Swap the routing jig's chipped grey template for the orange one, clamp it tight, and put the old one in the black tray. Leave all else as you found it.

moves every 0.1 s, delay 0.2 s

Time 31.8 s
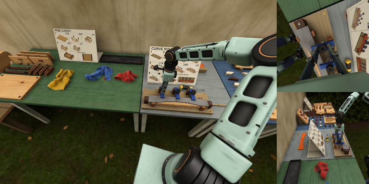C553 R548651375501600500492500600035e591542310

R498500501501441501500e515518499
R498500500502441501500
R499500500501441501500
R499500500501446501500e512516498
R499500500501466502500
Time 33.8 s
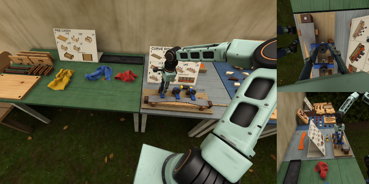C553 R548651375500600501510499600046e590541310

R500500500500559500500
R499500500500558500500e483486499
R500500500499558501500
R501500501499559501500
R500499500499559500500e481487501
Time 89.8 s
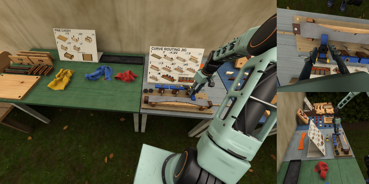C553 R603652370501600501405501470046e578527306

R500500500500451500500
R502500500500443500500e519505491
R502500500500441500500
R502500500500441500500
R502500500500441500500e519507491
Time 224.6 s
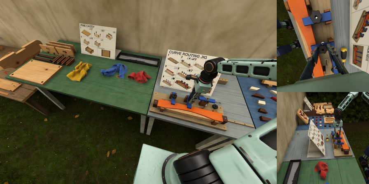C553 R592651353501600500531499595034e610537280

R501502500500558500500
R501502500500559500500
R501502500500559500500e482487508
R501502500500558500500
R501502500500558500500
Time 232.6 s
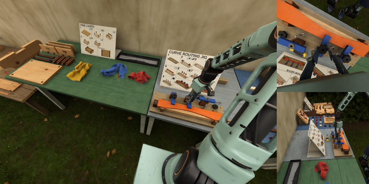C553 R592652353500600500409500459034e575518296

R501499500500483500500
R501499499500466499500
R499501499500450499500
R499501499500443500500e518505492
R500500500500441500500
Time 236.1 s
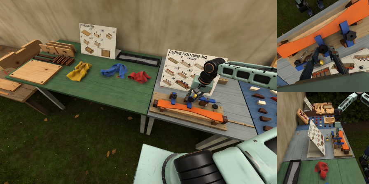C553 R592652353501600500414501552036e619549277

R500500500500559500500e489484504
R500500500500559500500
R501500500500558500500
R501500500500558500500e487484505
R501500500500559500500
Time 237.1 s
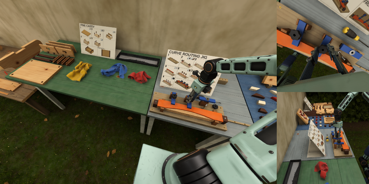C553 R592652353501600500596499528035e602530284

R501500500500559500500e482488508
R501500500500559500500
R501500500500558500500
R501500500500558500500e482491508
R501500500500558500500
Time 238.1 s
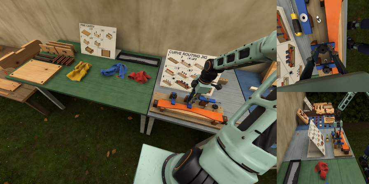C553 R592652353500600500462500407035e582519293

R501500500499555500500
R501500500499534500500
hold
hold
R501500500500500500500
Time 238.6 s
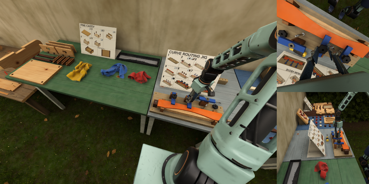C553 R592652353500600501409501458035e575518296

hold
hold
R501500500499493500511
R501500500499484500500
R501500500500466500500e513503494
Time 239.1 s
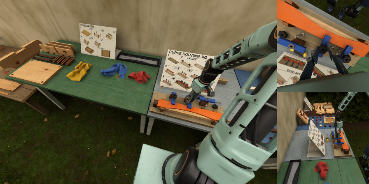C553 R592652353501600500411501455036e575518296

R499501500500449500500
R499500499500442500500
R499500500500441500500e519506491
R500500500500441500500
R500500500500442500500
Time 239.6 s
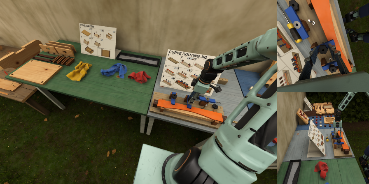C553 R592652353501600500480500402046e583520292

R500501500500442500500e520508492
R500501500500442500500
R500500500500442500500
R500500500500441500500e520512491
R500500500499441500500
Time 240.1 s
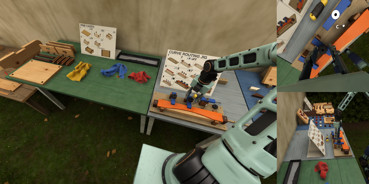C553 R592652353501600500572499430046e591523289

R500500500500442500500e521514491
R500500500500442500500
R500501500500442500500
R500501501500441500500e518517492
R500500500500442500500
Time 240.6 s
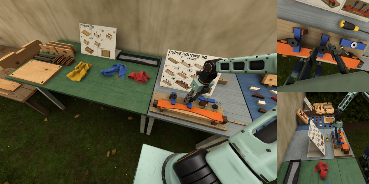C553 R592652353501600500594499535046e602530284

R500500499500442500500e517517492
R500500500500442500500
R500501500500442500500e515518494
R500500500500442500500
R500500500500442500500e513517495
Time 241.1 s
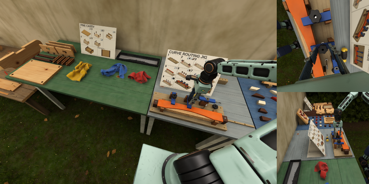C553 R592652353501600500499500600046e613541279

R500500500500441499500
R500501500500441500500e511517496
R499501500500446500500
R500500500500466500500
hold
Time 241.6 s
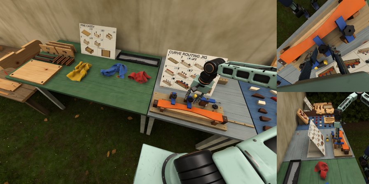C553 R592653353501600500416501554046e618548277

hold
hold
R500500500500506500474e501501499
R500500500500515500500
R500500500500533500500
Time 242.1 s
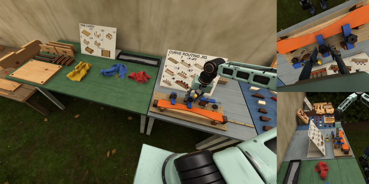C553 R592653353501600500408501539046e619550277

R500500500500550500500e492486502
R501500500500558500500
R500500500500559500500e488483505
R500500500500559500500
R501500500500559500500e487484506
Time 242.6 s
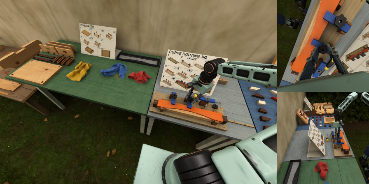C553 R592653353501600500473500596035e615543278

R501500500500559500500
R501500500500558500500e485484507
R501500500500559500500
R501500500500559500500e483485508
R501500500499559500500
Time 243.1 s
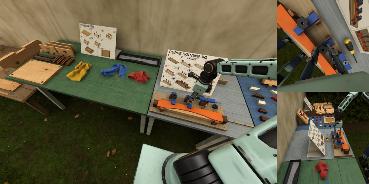C553 R592653353501600501566499575035e609536281

R501500500499558500500
R501500500500559500500e482487509
R501500500500559500500
R501500500500558500500
R501500500500559500500e482490508
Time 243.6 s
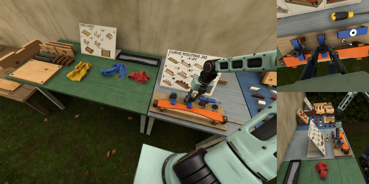C553 R592652353502600500593499462035e596526287

R501500500500559500500
R501500500500559500500
R501500500500558500500
R501500500500558500500e483494508
R500500500500559500500
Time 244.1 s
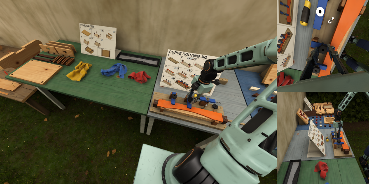C553 R592652353501600500506500400035e586521292

R500500500500559500500
R500500500500559500500e483496508
R501500500500554500500
R501500500500533500500
R501500500500512500500
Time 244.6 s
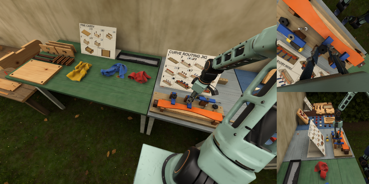C553 R592652353500600501414501448035e576518296

hold
hold
R501500500500494500511
R501500500500484500500
R500500500499466500500
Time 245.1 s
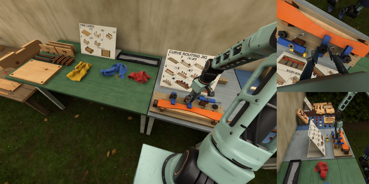C553 R592652353500600501410501457035e575518296

R499500500499450500500e517504493
R500501500500443500500
R500501500500441500500
R499500500500441500500e519506491
R500500500500442500500
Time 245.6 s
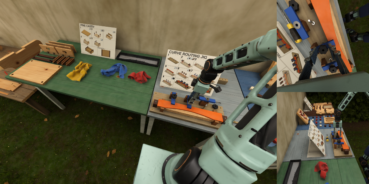C553 R592652353501600500480500402046e583520293

R501500500500441500500
R499500500500441500500e520510490
R499500500500442500500
R501500500500442500500
R500500500500441500500e521513491
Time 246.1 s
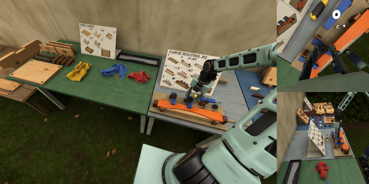C553 R592652353502600500572499431046e592523289

R500501500499442500500
R500501500500442500500
R500500500500442500500
R500500500500442500500e519516492
R500500500500441500500
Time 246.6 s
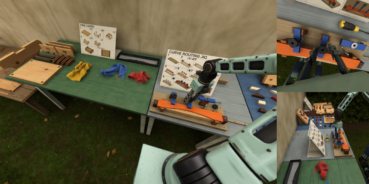C553 R592653353502600500594498534046e602530284

R500501500500442500500e517518493
R499500500500442500500
R500500500500441500500e515519494
R500500500500442500500
R500501500500442500500e512517495
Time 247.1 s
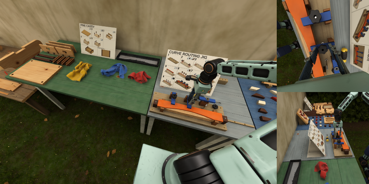C553 R592653353501600500498500600046e613541279

R500500500500442499500
R500500500500441499500e511517496
R500500500500446500500
R500501500500466500500
R500500500500489500500
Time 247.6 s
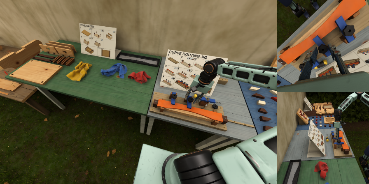C553 R592653353501600500411501545046e619550277

R499500500
hold
R500500500500501500474
R500500500500506500500
R500500500500514500500
R500500500500531500500e496494501
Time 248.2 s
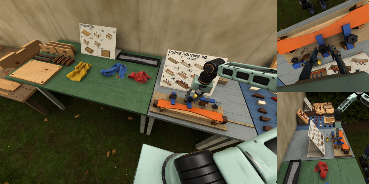C553 R592653353501600500407501537043e619551277

R500500500500547500500
R500500500500553500500e491486504
R500500500500555500500
R500500500500555500500
R500500500500555500500e489485505
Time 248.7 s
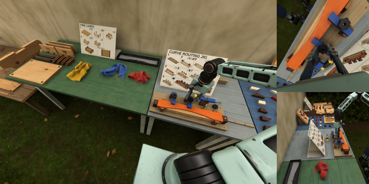C553 R592653353501600500448501585034e617546278

R500500500500555500500
R500500500500554500500
R500500500500555500500e486485505
R500500500500555500500
R500500500500555500500
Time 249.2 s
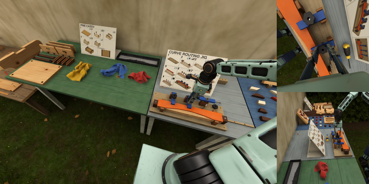C553 R592653353502600500557499582034e608535282

R500500500500554500500e485487507
R500500500500555500500
R501500500500555500500
R501500500500555500500e484489507
R501500500500555500500
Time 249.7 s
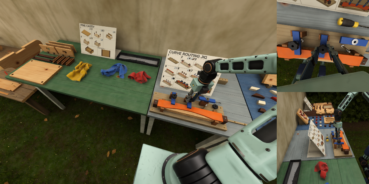C553 R592653353501600500600499492034e598528286

R501500500500555500500
R501500500500555500500e484491507
R501500500500555500500
R501500500500555500500
R501500500500554500500e484493507
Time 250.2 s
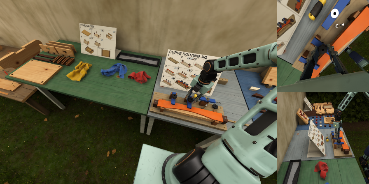C553 R592653353501600500552499415034e591523289

R501500500500551500500
R501500500500532500500
R501500500500512500500
hold
hold
